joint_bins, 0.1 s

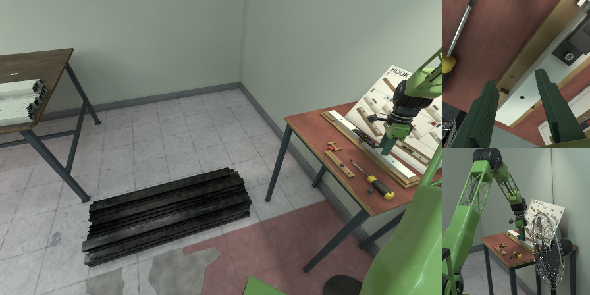R joints 6 39 102 -9 46 88, 824 -108 920, -12 -10 -99, 99 5 -13, 44. Torso joints 595. Camera 13 231 1519, 63 31 -71, 44 -90 0

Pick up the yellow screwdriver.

129 125 134 129 123 98 108 128
